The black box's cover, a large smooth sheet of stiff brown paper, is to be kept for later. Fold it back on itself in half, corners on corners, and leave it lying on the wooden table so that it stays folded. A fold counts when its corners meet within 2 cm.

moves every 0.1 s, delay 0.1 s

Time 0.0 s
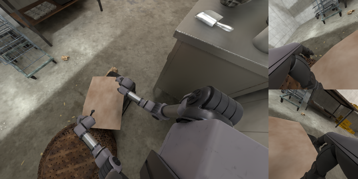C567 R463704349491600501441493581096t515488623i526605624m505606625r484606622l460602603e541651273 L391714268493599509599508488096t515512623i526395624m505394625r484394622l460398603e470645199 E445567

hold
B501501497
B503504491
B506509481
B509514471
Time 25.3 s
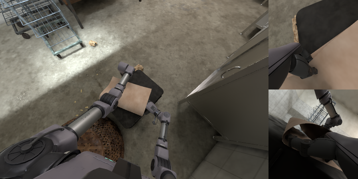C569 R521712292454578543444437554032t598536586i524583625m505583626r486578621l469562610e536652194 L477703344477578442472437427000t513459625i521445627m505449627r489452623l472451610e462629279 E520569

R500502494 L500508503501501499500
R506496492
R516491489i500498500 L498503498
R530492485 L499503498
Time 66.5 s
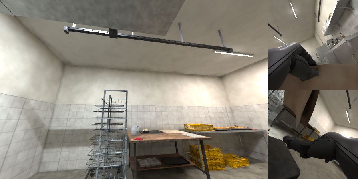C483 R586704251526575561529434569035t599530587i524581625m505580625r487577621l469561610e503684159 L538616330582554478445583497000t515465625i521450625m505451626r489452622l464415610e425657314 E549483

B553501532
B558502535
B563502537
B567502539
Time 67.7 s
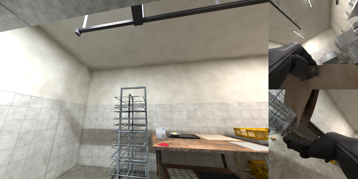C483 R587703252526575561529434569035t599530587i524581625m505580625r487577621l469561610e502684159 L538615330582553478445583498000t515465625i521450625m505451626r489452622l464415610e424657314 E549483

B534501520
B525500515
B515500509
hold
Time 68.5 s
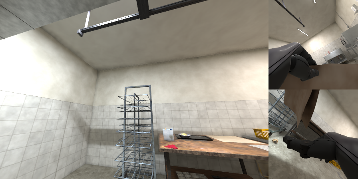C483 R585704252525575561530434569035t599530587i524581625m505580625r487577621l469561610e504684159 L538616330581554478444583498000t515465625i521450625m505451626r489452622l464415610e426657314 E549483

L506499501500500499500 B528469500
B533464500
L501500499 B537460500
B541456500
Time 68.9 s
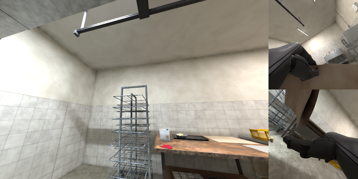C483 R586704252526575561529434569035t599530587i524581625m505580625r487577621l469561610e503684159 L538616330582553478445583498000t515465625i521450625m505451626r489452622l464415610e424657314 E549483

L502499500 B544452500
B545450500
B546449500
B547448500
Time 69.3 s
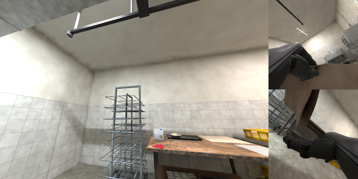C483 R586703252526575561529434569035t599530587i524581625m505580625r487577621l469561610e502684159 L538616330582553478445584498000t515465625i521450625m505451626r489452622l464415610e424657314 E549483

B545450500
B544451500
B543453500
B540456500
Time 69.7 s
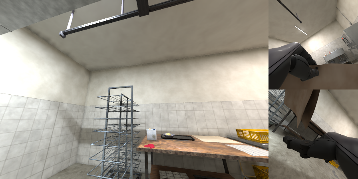C483 R586704252526575561529434569035t599530587i524581625m505580625r487577621l469561610e502684159 L538616330582553478445583497000t515465625i521450625m505451626r489452622l464415610e424657314 E549483

B536460500
B531466500
B526471500
B520478500
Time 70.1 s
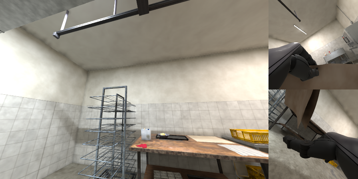C483 R587703252526575561529434569035t599530587i524581625m505580625r487577621l469561610e502684159 L538616330582553478445584497000t515465625i521450625m505451626r489452622l464415610e424657314 E549483

B515483500
B509490500
hold
B504502499
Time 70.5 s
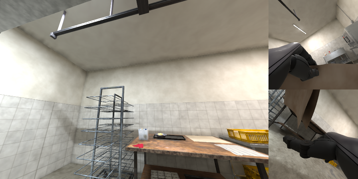C483 R587703252526575561529434569035t599530587i524581625m505580625r487577621l469561610e502684159 L538616330582553478445584497000t515465625i521450625m505451626r489452622l464415610e424657314 E549483

B509504498
B515505496
B521506494
B528508492
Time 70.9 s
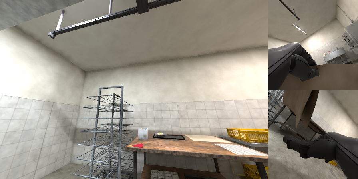C483 R586704252525575561529434569035t599530587i524581625m505580625r487577621l469561610e503684159 L538616330582554478445583497000t515465625i521450625m505451626r489452622l464415610e425657314 E549483

B533510490
B538512489
B543513488
B548514486
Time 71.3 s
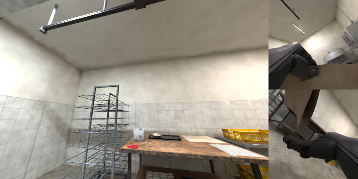C483 R586704252526575561529434569035t599530587i524581625m505580625r487577621l469561610e503684159 L538616330582553478445583497000t515465625i521450625m505451626r489452622l464415610e425657314 E549483

B551516485
B555517484
B559518483
B562519482
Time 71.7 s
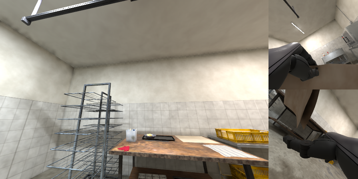C483 R586704252526575561529434569035t599530587i524581625m505580625r487577621l469561610e503684159 L538616330582553478445583497000t515465625i521450625m505451626r489452622l464415610e425657314 E549483

B564520482
B567520481
B568520480
B570521479
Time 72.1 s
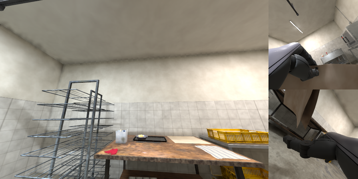C483 R586704252526575561529434569035t599530587i524581625m505580625r487577621l469561610e503684158 L538616330582553478445583498000t515465625i521450625m505451626r489452622l464415610e425657314 E549483

B570522480
B570521480
B571521480
B569521480
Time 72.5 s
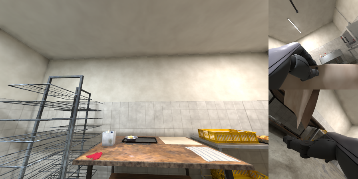C483 R586704252526575561529434569035t599530587i524581625m505580625r487577621l469561610e503684159 L538616330582553478445583497000t515465625i521450625m505451626r489452622l464415610e425657314 E549483

B568521480
B564520481
B562519482
B562518483
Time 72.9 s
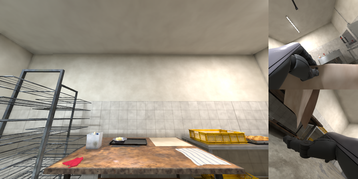C483 R586703252526575561529434569035t599530587i524581625m505580625r487577621l469561610e502684158 L538615330582553478445584498000t515465625i521450625m505451626r489452622l464415610e424657313 E549483

B558517484
B554517484
B548515485
B544514487
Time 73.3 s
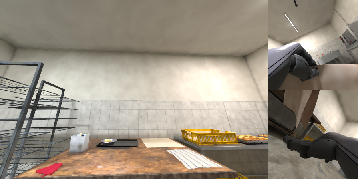C483 R586703252526575561529434569035t599530587i524581625m505580625r487577621l469561610e502684158 L538615330582553478445584498000t515465625i521450625m505451626r489452622l464415610e424657313 E549483

B539512489
B535511490
B530509492
B524508493
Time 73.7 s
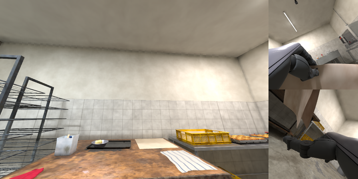C483 R586704252526575561529434569035t599530587i524581625m505580625r487577621l469561610e503684159 L538616330582553478445583498000t515465625i521450625m505451626r489452622l464415610e425657314 E549483

B518506495
B512504496
B506502498
hold
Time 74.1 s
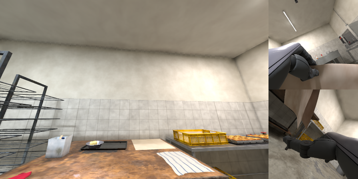C483 R586703252526575561529434569035t599530587i524581625m505580625r487577621l469561610e502684158 L538616330582553478445583498000t515465625i521450625m505451626r489452622l464415610e424657313 E549483

hold
hold
hold
hold
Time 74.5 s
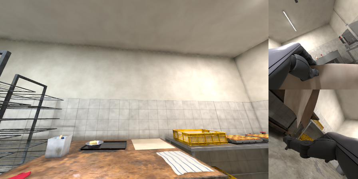C483 R586704252526575561529434569035t599530587i524581625m505580625r487577621l469561610e503684159 L538616330582553478445583497000t515465625i521450625m505451626r489452622l464415610e425657314 E549483

hold
E500501
E501516
E503544
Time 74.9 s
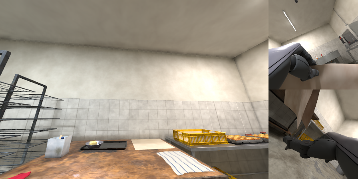C483 R586704252526575561529434569035t599530587i524581625m505580625r487577621l469561610e503684159 L538616330582553478445583498000t515465625i521450625m505451626r489452622l464415610e425657314 E549483

E506577
E508604
E509616
E508609
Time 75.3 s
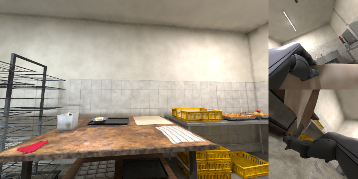C499 R587698247527575560531434569035t599530587i524581625m505580625r487577621l469561610e501678156 L540610327581553477445583499000t515465625i521450625m505451626r489452622l464415610e426651312 E550498

E506584
E503551
hold
hold
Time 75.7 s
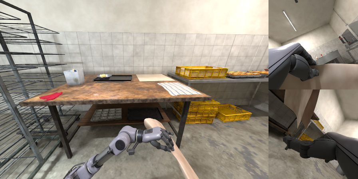C521 R587688244528575560532434568035t599530587i524581625m505580625r487577621l469561610e499668155 L543600324581553475445583500000t515465625i521450625m505451626r489452622l464415610e429641313 E551521

hold
hold
hold
hold
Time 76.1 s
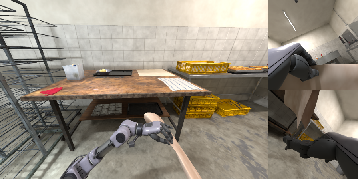C523 R587687244528575560532434568035t599530587i524581625m505580625r487577621l469561610e499668155 L543599324581553475445583500000t515465625i521450625m505451626r489452622l464415610e429641313 E552523

hold
hold
hold
L493480503501496498500
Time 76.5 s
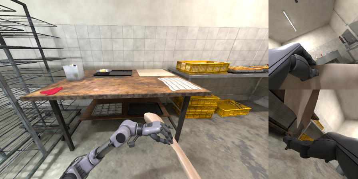C523 R587687244528575560532434568035t599530587i524581625m505580625r487577621l469561610e499668155 L543599324581553475445583500000t515465625i521450625m505451626r489452622l464415610e429641313 E552523

L486460506501492497500
L482452508502491497500
L482452509502491497500
L483452508502490496500
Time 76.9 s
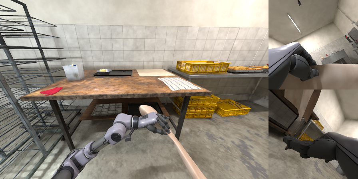C523 R587687244528575560532434568035t599530587i524581625m505580625r487577621l469561610e500667154 L537583327585551485448585496000t515465625i521450625m505451626r489452622l464415610e423633318 E552523

L484453507501491496500
L485454507501491496500
L483453507501491496500
L482454507502491495500
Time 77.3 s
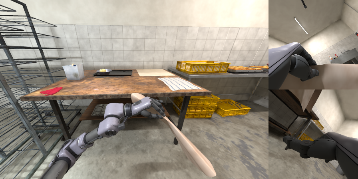C523 R587687244528575560532434568035t599530587i524581625m505580625r487577621l469561610e499667155 L530563331588547498453588491000t515465625i521450625m505451626r489452622l464415610e417620324 E552523

L481454508502491495500
L481455508501491495500
L480456509501491495500
L479459514502490495500
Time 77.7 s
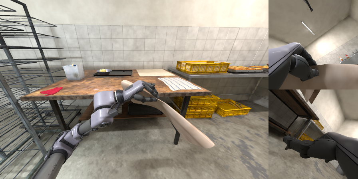C523 R587687244528575560532434568035t599530587i524581625m505580625r487577621l469561610e500667154 L522543335591541510460591487000t515465625i521450625m505451626r489452622l464415610e413608328 E552523

L477463520502489496500
L478472530501488498500
L479480538501487499500
L480486542500487500500
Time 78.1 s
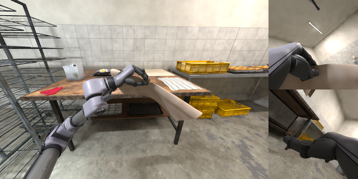C523 R587687244528575560532434568035t599530587i524581625m505580625r487577621l469561610e500667155 L512528346589537526467593482000t515465625i521451625m505452626r489452622l464415610e408597329 E552523

L481490543500488501500
L480492544500488501500
L479493543501489500500
L477494544501489500500
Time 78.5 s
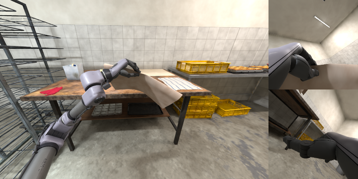C523 R587687244528575560532434568035t599530587i524581625m505580625r487577621l469561610e499668155 L503524365583538542470592476000t515465625i521451625m505452626r489452622l464415610e405593328 E552523

L476494542501490500500
L475495541501490500500
L475496542501490500500
L474497541501490499500
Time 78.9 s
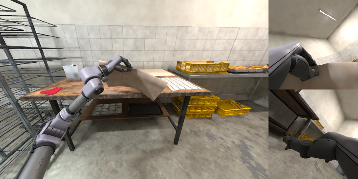C523 R587687244528575560532434568035t599530587i524581625m505580625r487577621l469561610e499668155 L491522384575538554473592473000t515465625i521451625m505452626r489452622l464415610e402590327 E552523

L474498541502490499500
L473498541503490499500
L473498541502490499500
L473498541502489499500
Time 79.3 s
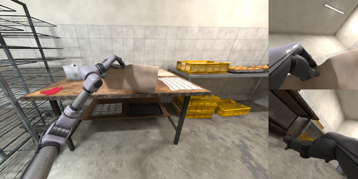C523 R587687244528575560532434568035t599530587i524581625m505580625r487577621l469561610e500667155 L480520403568535564479594472000t515466625i521451625m505453626r489453622l464415610e407592329 E552523

L474499541502489498500
L475504540501490499500
L477510541500491500500
L482518541498493501500
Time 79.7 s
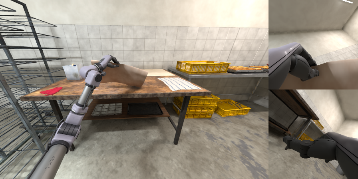C523 R587687244528575560532434568035t599530587i524581625m505580625r487577621l469561610e499668155 L468521421558533574484594470000t515466625i521451625m505453626r489452622l464415610e417594332 E552523

L488526539497494501500
L490531537496495501500
L490534536495495501500
L489534533495495501500
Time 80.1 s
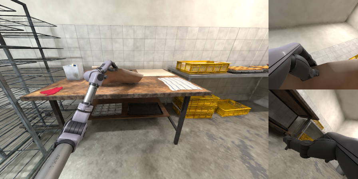C523 R587687244528575560532434568035t599530587i524581625m505580625r487577621l469561610e499668155 L462533438552538576485592464000t516466625i521451625m505453626r489453622l464415610e424594334 E552523

L489536531495495501500
L490538528495496501500
L491540525494496502500
L494541521493497502500
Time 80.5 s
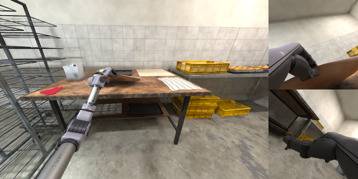C523 R587687244528575560532434568035t599530587i524581625m505580625r487577621l469561610e499668155 L457550451547545576486589456000t516466625i521451625m505452626r489453622l464415610e429593335 E552523

L497539516492498501500
L498534511492499501500
L499527507493499502500
L500525505494499502500
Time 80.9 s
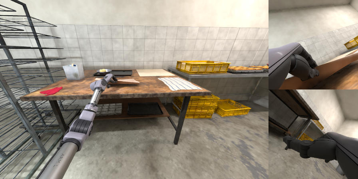C523 R587687244528575560532434568035t599530587i524581625m505580625r487577621l469561610e499668155 L456566457544554572486583446000t516466625i521451625m505452626r489452622l464415610e431593336 E552523

L500522504495499501500
L500513502
L500504501
L500500500499500500500
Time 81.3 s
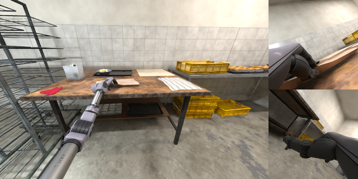C523 R587687244528575560532434568035t599530587i524581625m505580625r487577621l469561610e499668155 L456574458543558569485580442000t516466625i521451625m505452626r489452622l464415610e432594336 E552523

hold
hold
L500500500
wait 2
L499500499499500501500t503471487i499511495m500504496r500495501l500499500
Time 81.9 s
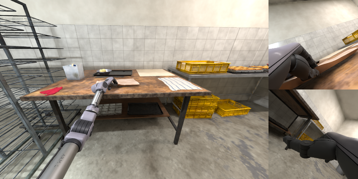C523 R587687244528575560532434568035t599530587i524581625m505580625r487577621l469561610e499668155 L456574458543559569485579441000t516466625i521451625m505452626r489452622l464415610e433594336 E552523

L499499498497500502500t500494496i501491500m500487499r499483502l500501500
L499498497497500502500t500514499i502477501m500474500r498474501l501507500
L500498497497500502500t499521500i502474501m500478500r498480499l501505499
L499498497497500502500t500523500i502479499r499489498l500502499
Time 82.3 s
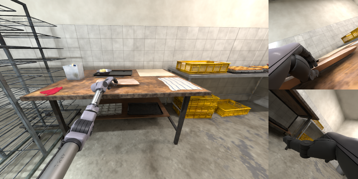C523 R587687244528575560532434568035t599530587i524581625m505580625r487577621l469561610e499668155 L455573457541562567484577438020t515470624i522437626m505434626r487432623l465420611e433593336 E552523

L499497498497500502500t500511500i501489499m500492500r499492499l500501499
L499497498497500502500t500502500i500496500m500495500
L500498497496500502500r500497500
L500498497496500502500i500501500r500499500
